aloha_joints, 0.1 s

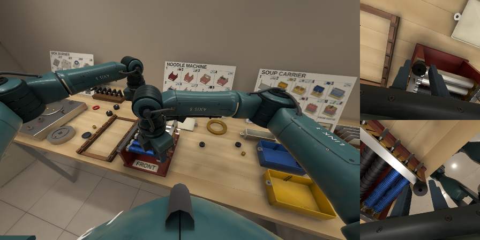R joints 85 3 -84 103 -93 97 146, 334 69 137, 0 0 -100, -73 -68 0, 34. L joints 94 29 -94 73 -86 89 -146, 560 172 139, 0 0 -100, -16 -99 0, 34. Torso joints 439. Base. Head 0 42. Camera 113 0 494, 74 0 -67, 0 -100 0
[1.639, 0.512, -1.643, 1.275, -1.504, 1.556, -2.543, 0.31, 1.489, 0.060, -1.461, 1.790, -1.626, 1.695, 2.546, 0.31, 0.439, 0.000, 0.000, 0.000, -0.001, 0.733]

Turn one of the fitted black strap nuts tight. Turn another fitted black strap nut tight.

[1.642, 0.511, -1.657, 1.272, -1.495, 1.545, -2.057, 0.31, 1.494, 0.061, -1.475, 1.791, -1.625, 1.681, 2.058, 0.31, 0.442, 0.000, 0.000, 0.000, -0.001, 0.733]
